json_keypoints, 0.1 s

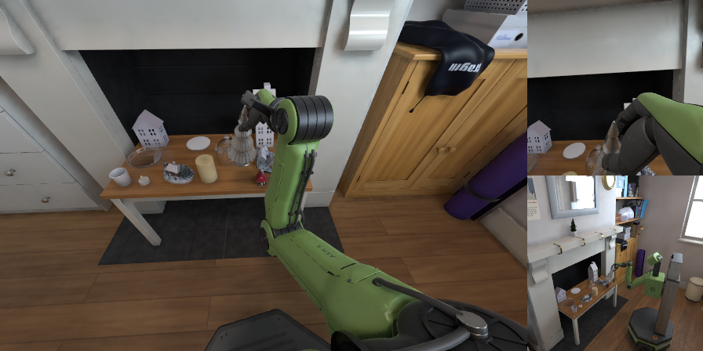R 559 -81 333, 51 49 -70, 85 -42 32, 18, tips 15 26 125, 23 58 126, 6 60 125, -10 43 56. Base. Head -14 45. Camera 129 -20 567, 69 -17 -70, -25 -97 0
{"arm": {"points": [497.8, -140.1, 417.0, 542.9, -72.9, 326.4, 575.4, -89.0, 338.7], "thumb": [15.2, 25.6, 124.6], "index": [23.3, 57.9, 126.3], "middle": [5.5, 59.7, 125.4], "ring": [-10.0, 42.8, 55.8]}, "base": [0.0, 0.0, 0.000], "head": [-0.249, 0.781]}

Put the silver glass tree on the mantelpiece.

{"arm": {"points": [497.2, -140.0, 431.7, 548.7, -75.9, 343.5, 568.8, -86.0, 351.1], "thumb": [16.7, 50.5, 116.6], "index": [21.3, 42.7, 120.0], "middle": [5.2, 49.1, 121.0], "ring": [-10.0, 42.9, 55.8]}, "base": [-0.2, 0.0, 0.000], "head": [-0.248, 0.779]}
